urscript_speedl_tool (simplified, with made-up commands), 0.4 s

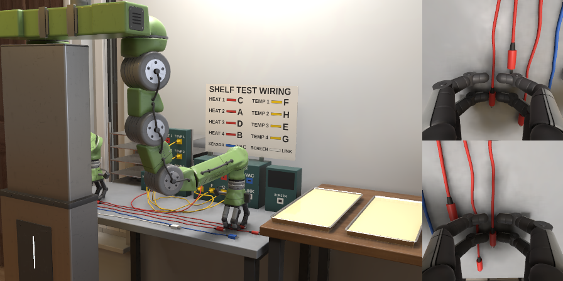R 94 554 1621, 0 100 0, 49 0 87, 12, tips 19 -14 130, 18 14 130, -18 14 130, -18 -14 130. L -495 554 1952, 1 100 0, -52 0 -85, 11, tips 19 13 130, 18 -14 130, -18 -14 130, -18 13 130. Base. Camera 1351, 0 14 99, 100 -1 0

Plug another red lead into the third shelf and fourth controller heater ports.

right: speedl(in_tool([0.000, 0.000, 0.000, 0.00, 0.00, 0.00]), a=5)
right: rq_move(255)
right: set_thumb([0.000, 0.007, 0.000])
right: set_index([0.000, -0.015, 0.000])
right: set_middle([0.000, 0.002, 0.000])
right: set_ring([0.000, -0.003, 0.000])
left: speedl(in_tool([0.000, 0.000, 0.000, 0.00, 0.00, 0.00]), a=5)
left: rq_move(255)
left: set_thumb([0.000, -0.011, 0.000])
left: set_index([0.000, 0.016, 0.000])
left: set_middle([0.000, -0.005, 0.000])
left: set_ring([0.000, 0.005, 0.000])
set_base([0.000, 0.000, 0.000])
